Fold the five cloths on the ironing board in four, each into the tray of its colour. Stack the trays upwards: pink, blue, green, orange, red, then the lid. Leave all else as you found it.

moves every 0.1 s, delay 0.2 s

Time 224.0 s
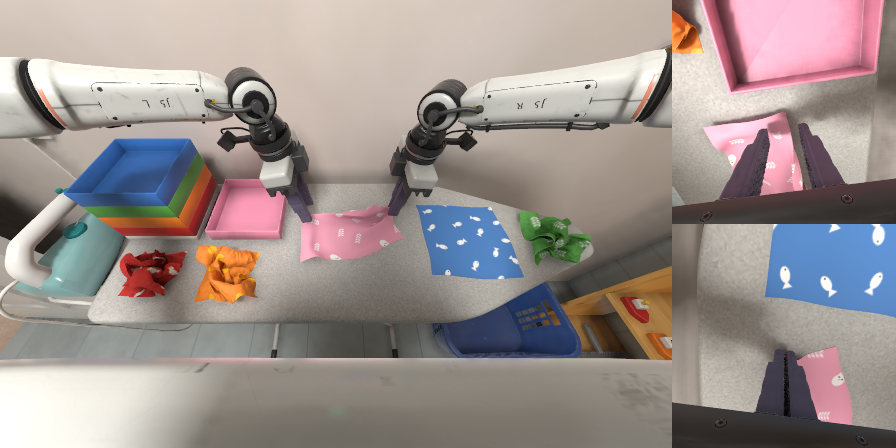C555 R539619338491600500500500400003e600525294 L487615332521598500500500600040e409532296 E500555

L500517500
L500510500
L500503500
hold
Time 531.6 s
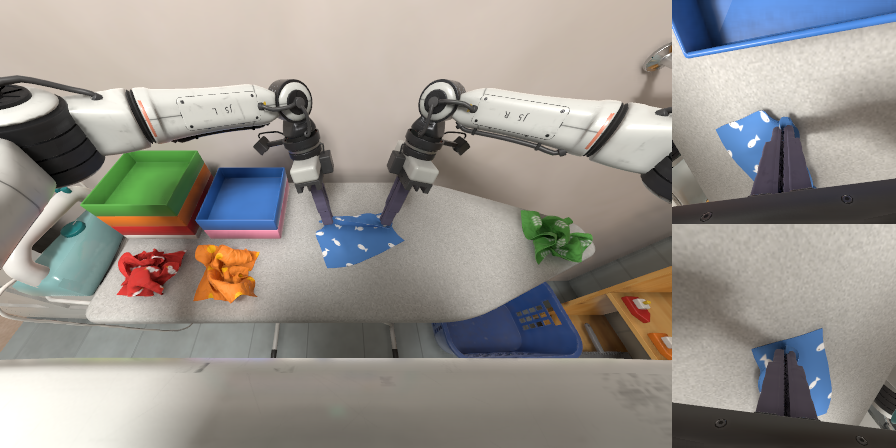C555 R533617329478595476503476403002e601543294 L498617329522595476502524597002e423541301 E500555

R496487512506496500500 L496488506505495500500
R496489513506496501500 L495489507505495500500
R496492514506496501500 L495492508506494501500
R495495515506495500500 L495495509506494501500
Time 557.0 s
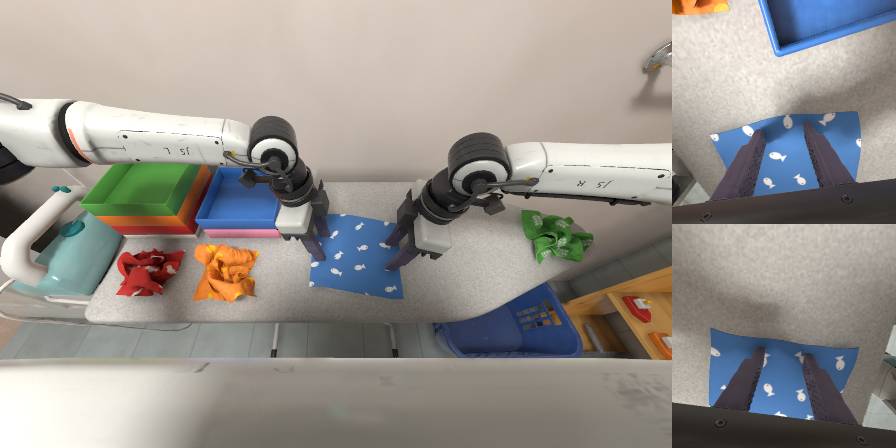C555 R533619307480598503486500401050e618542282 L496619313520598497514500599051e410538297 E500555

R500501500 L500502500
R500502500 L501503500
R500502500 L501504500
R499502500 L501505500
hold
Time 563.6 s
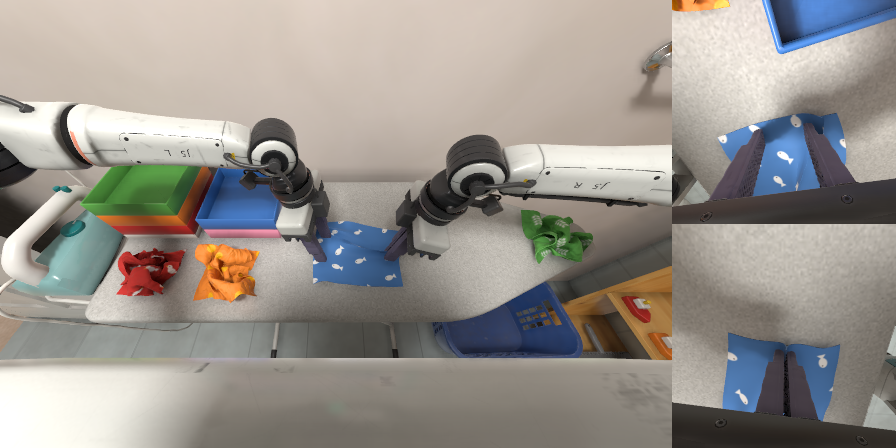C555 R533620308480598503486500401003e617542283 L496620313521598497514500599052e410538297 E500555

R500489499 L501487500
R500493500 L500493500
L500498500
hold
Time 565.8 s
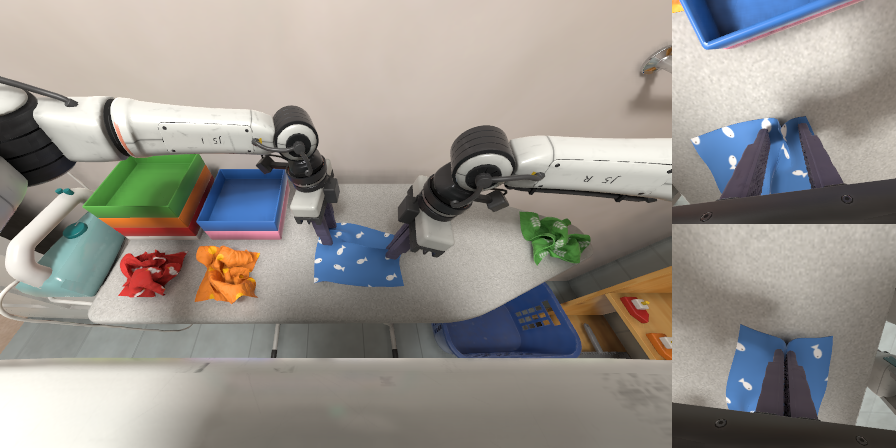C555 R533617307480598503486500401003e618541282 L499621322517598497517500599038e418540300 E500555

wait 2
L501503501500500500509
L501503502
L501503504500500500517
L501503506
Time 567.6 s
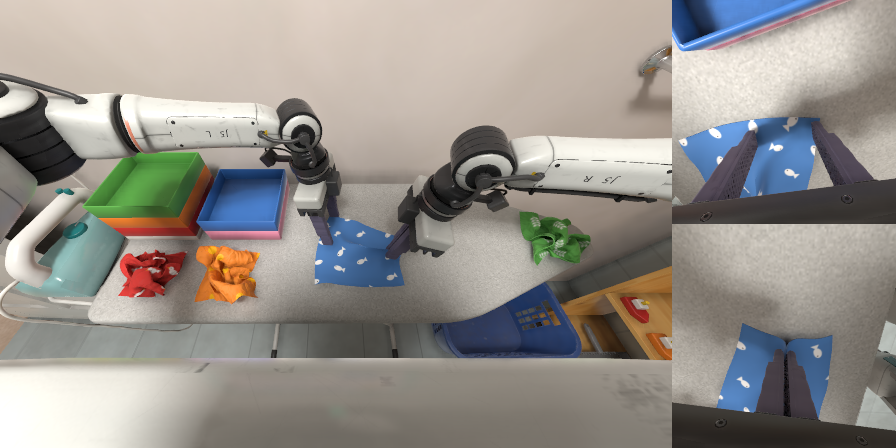C555 R533617307480598503486500401003e618541282 L500618326517598497517500598072e420539300 E500555

L496495490500498498500
L493498485500498498489
L490499482500498498500
L490499482
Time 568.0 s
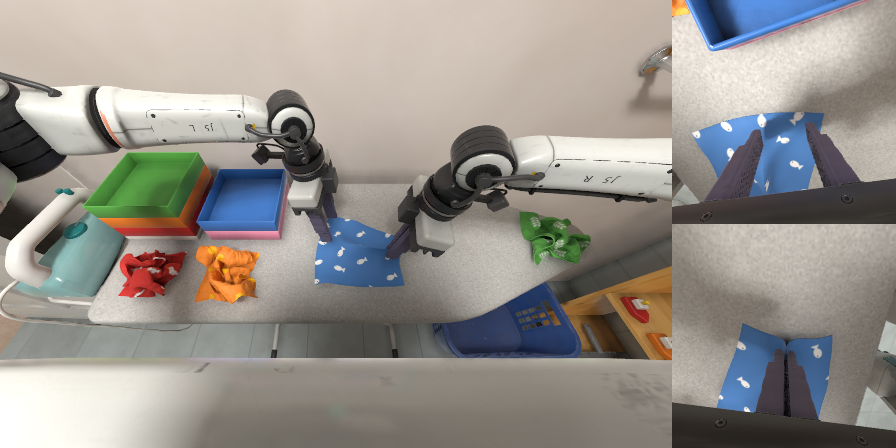C555 R533617307480598503486500401003e618541282 L498616322520598498515499599051e415538299 E500555

L494500489
L499500496499500500500
hold
hold
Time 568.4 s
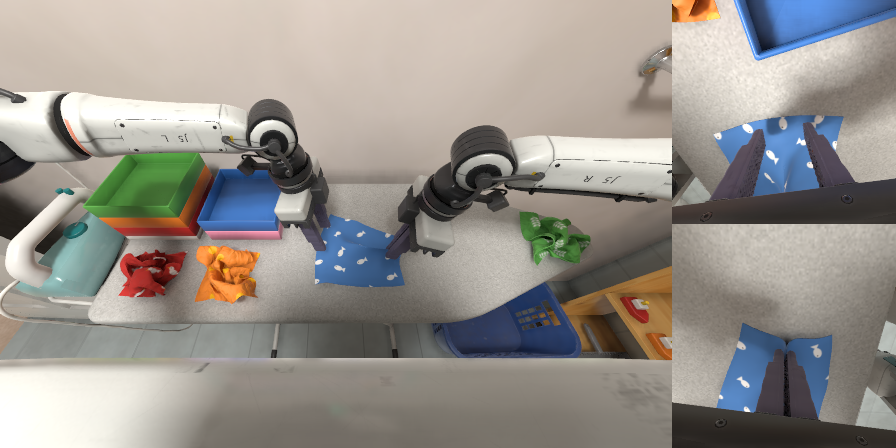C555 R533617307480598503486500401003e618541282 L496616317521598498514499599051e411537297 E500555

L504504495500502503506
L508508491501504506508
L507512494501504505500
L504514498500502503500
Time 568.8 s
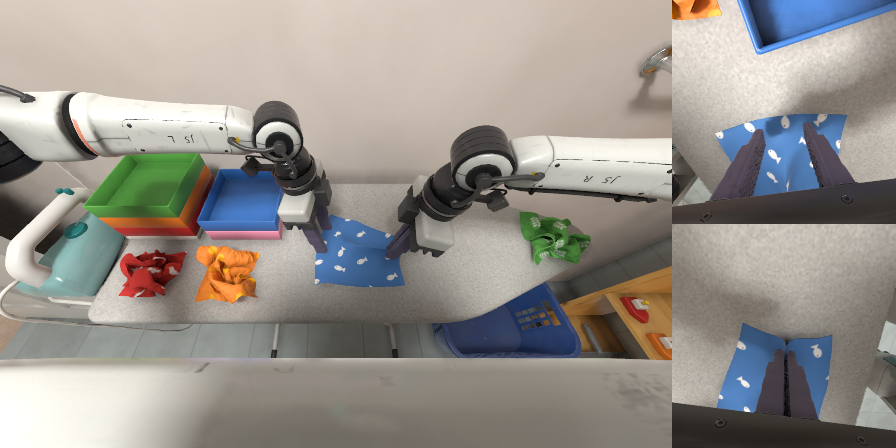C555 R533617307480598503486500401003e618541282 L497617315517599497517500599051e415537299 E500555

L501509499
L501503500
hold
L500500500
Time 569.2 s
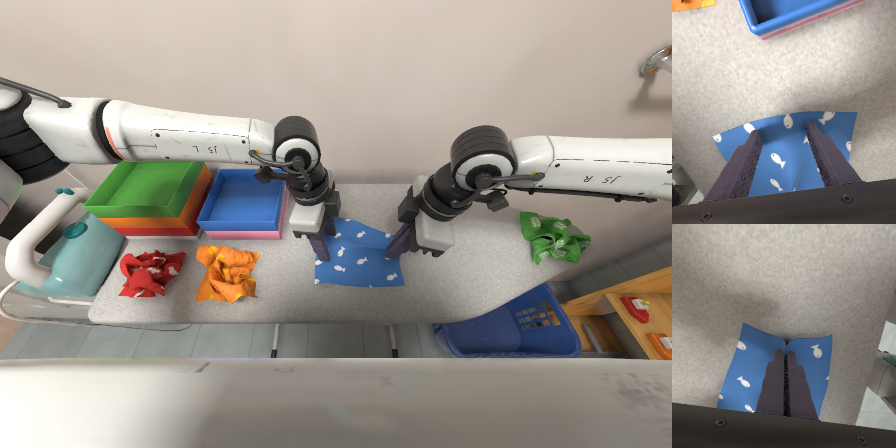C555 R533617307480598503486500401003e618541282 L498621314514599497518500598059e418539300 E500555

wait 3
L500502500
L500504500
L500504500
L501505500
hold
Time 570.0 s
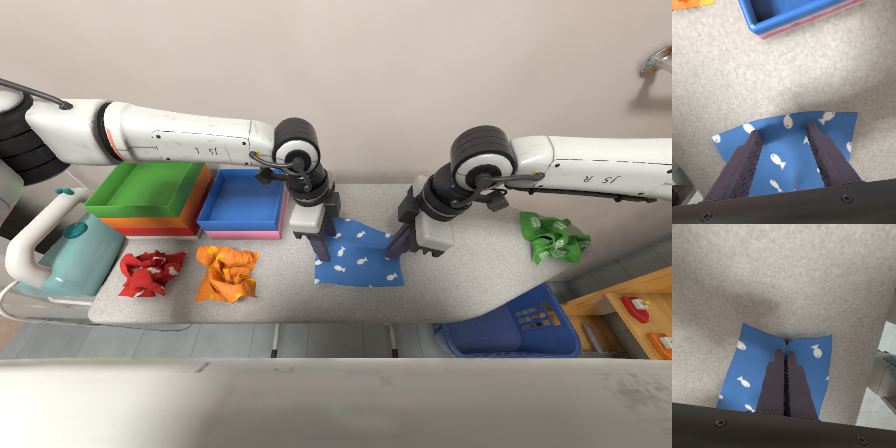C555 R533617307480598503486500401003e618541283 L499622315514599497518500598059e418539300 E500555

L500504500
hold
hold
L500504500500500500493
hold
L500503500
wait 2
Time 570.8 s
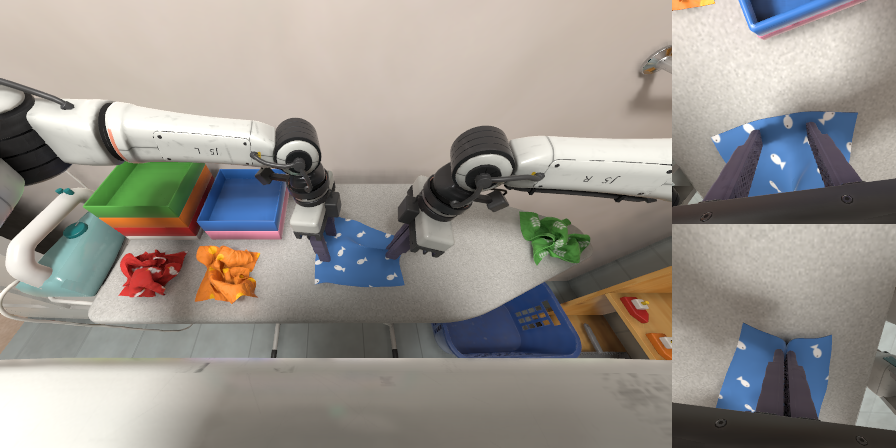C555 R533617307480598503486500401003e618541283 L499622315514599497518500598056e418539300 E500555

hold
L500503500500500500492
hold
L500503500500500500493
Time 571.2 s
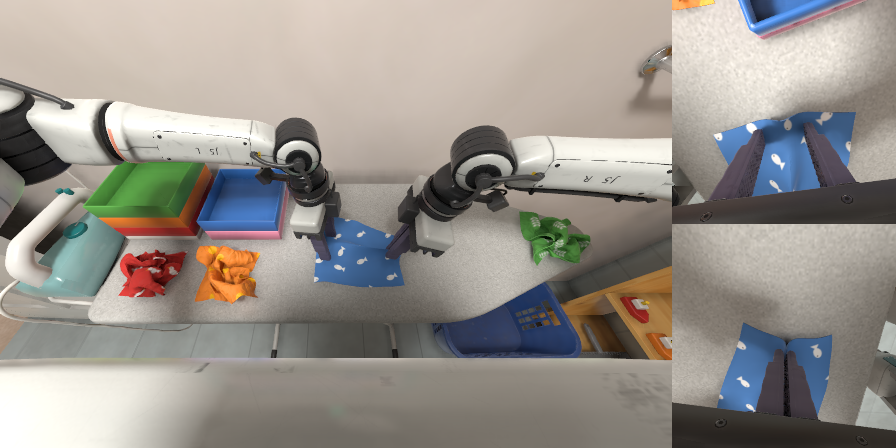C555 R533617307480598503486500401003e618541283 L499622315514599497518500598045e418539300 E500555

hold
L500503500500500500492
hold
hold
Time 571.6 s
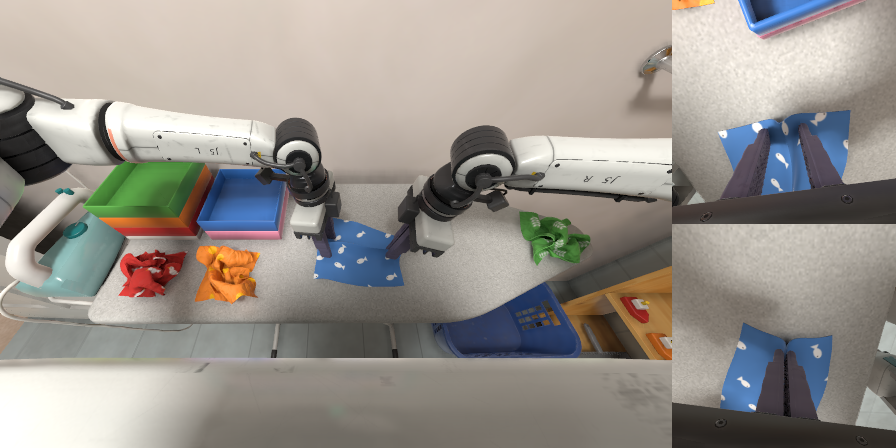C555 R533617307480598503486500401003e618541283 L499622315514599498518500598031e418539300 E500555

hold
L500504500500500500490
L500503500
hold
hold
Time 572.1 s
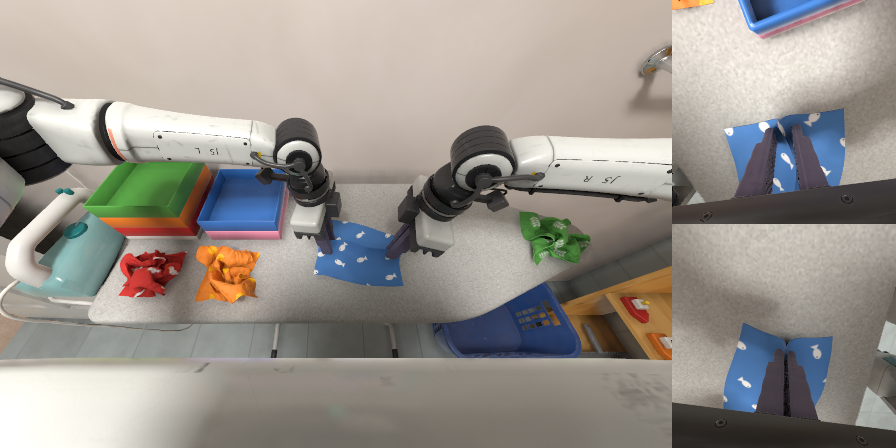C555 R533617307480598503486500401003e618541283 L499622315514599498518500598021e418539300 E500555

L500503500500500500490
hold
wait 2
L499502500499500500495
L499503500499500500495
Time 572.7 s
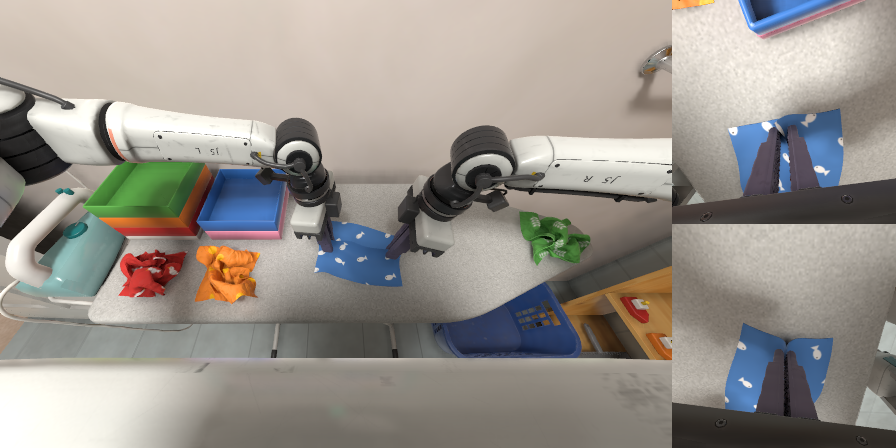C555 R533617307480598503486500401003e618541283 L499622315514599498518500598011e418539300 E500555

hold
hold
hold
hold
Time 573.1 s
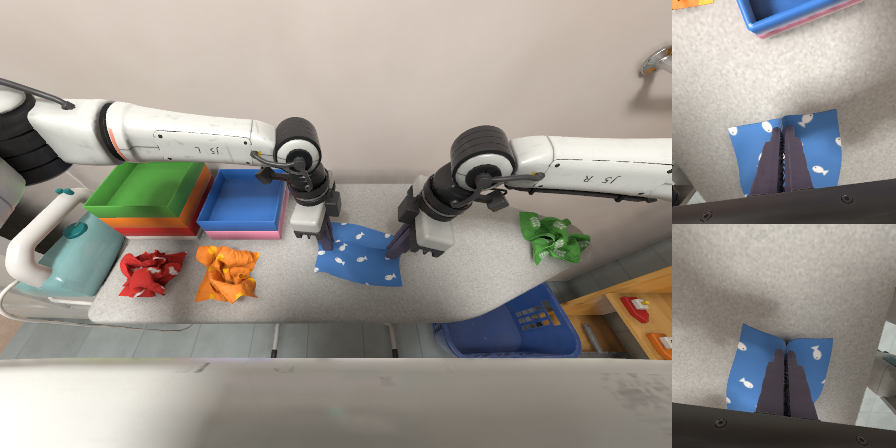C555 R533617307480598503486500401003e618541282 L499622315514599497518500598004e418539300 E500555

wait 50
R501498503500501500500 L499493500500500500500
R501495505500502501500 L498483501
R502491507 L498478503501499500500
R502489508 L498478504500498500500
R501485510499499499500 L499477506500497500500
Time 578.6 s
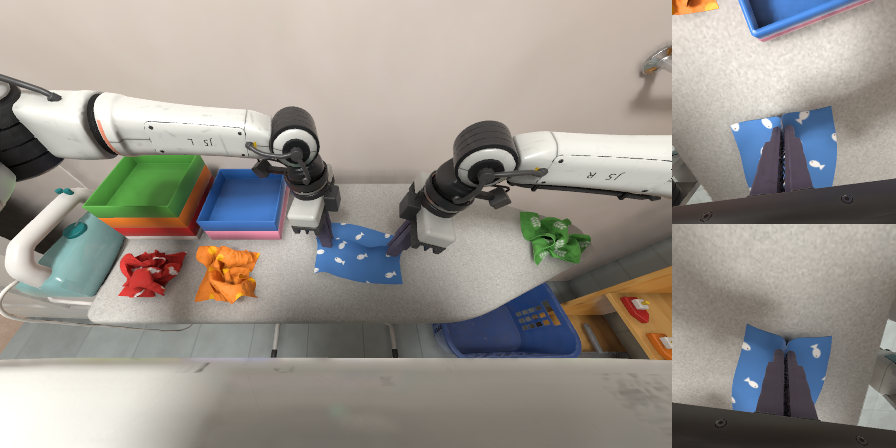C555 R534615309479598503484500401003e618540282 L498616315514599498518500598004e417536299 E500555

R501480512499497499500 L499477508500496500500
R501477515500496499500 L499478510500496500500
R501478516500496499500 L499479511500496500500
R501481518500496499500 L500483512500495501500
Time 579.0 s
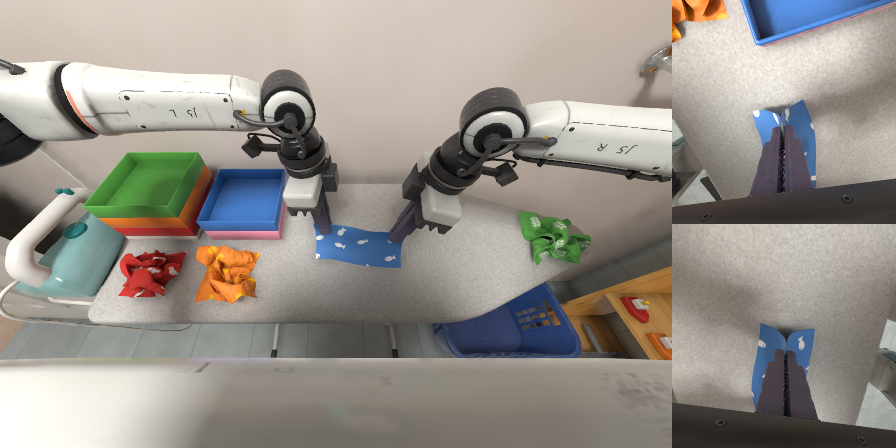C555 R534606315480598502488500401003e617537283 L497606319514599499512500599004e416532299 E500555

R501485519500495499500 L500486513500495501500
R501488521500495500500 L500489515500495500500
R500491521500495500500 L499491516500496500500
R500493521501496500500 L499493515500496500500
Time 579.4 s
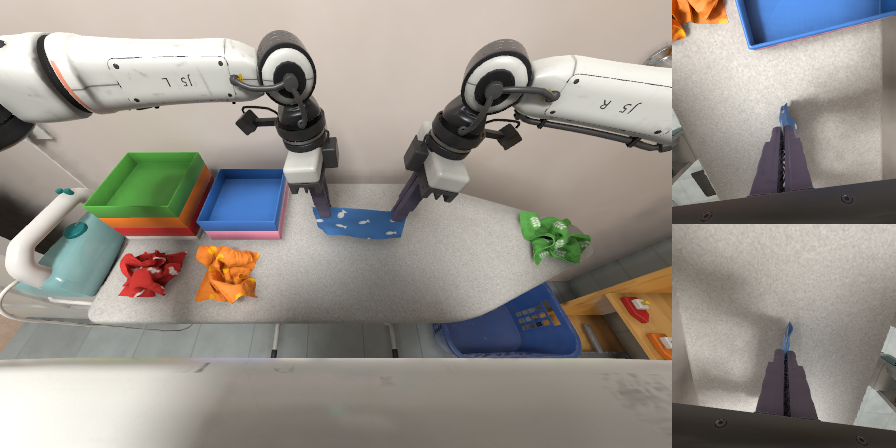C555 R535599323481598500495499400003e613534286 L497599324514599499505500600004e418529299 E500555

R500495519501497500500 L500495513500496500500
R500498512501498500500 L500498508
hold
L500500500
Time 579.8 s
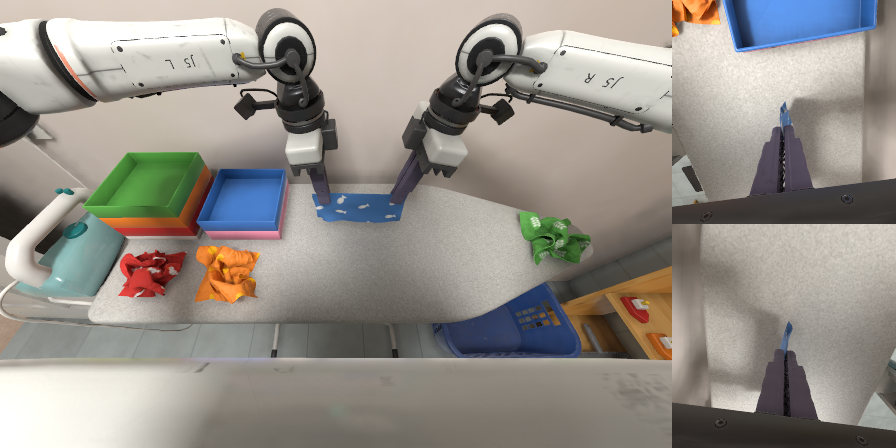C555 R535597330481598500500500400003e610534289 L497597330514599500500500600004e419528299 E500555

R501500499
hold
hold
hold
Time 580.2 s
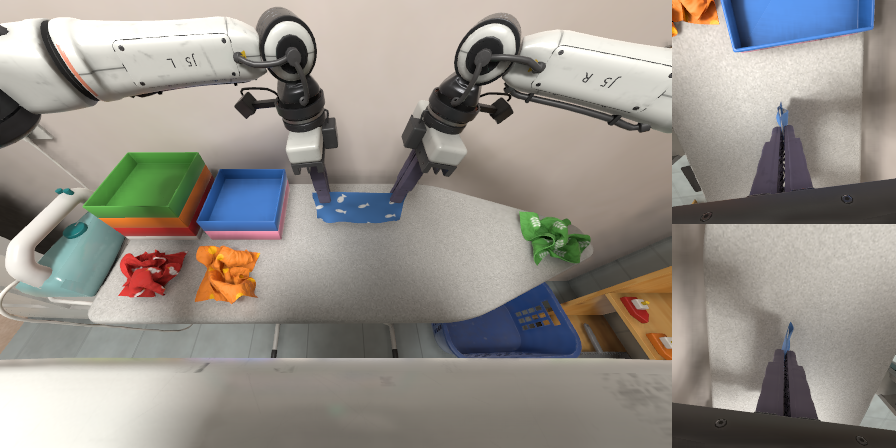C555 R535597330481598500500500400003e610534288 L497597330514599500500500600004e419528299 E500555

hold
hold
hold
hold
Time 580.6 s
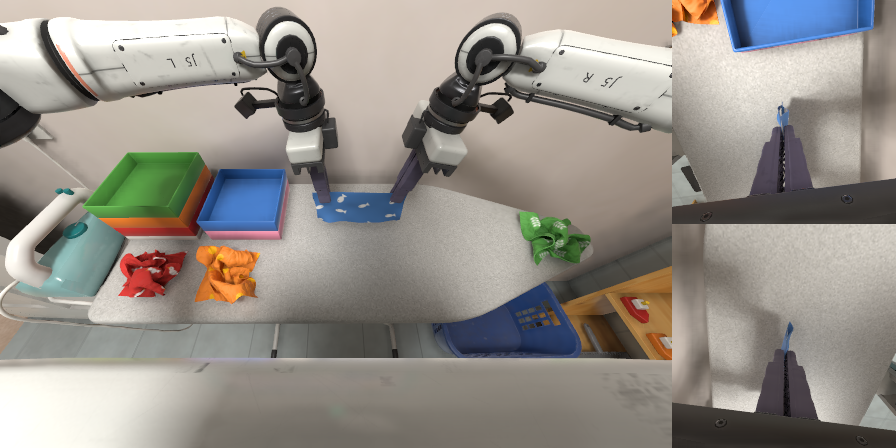C555 R535597330481598500500500400003e610534288 L497597330514599500500500600004e419528299 E500555

hold
R500501500 L500501500
R500506498499500500500 L500507499
R500512496 L500513497
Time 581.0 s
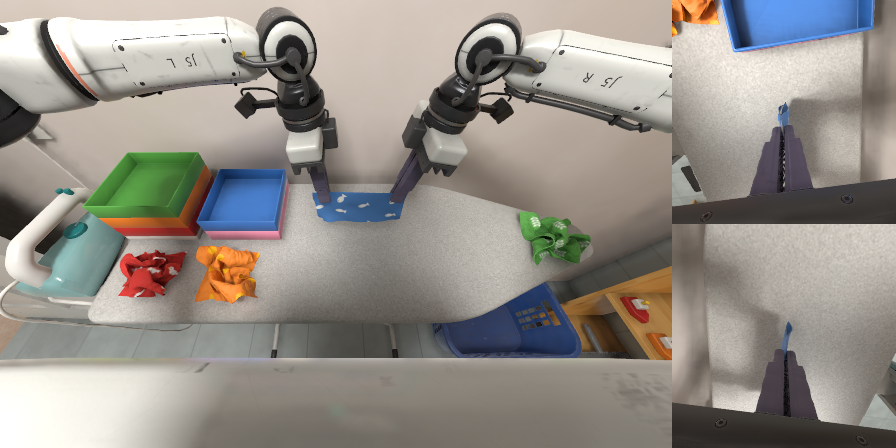C555 R535597330481598500500500400003e610534288 L497597330514599500500500600004e419528299 E500555

R500515494 L500516495500499499500
R501515492e504502497 L500516493
R501515489 L500515490
R500515487 L500515488
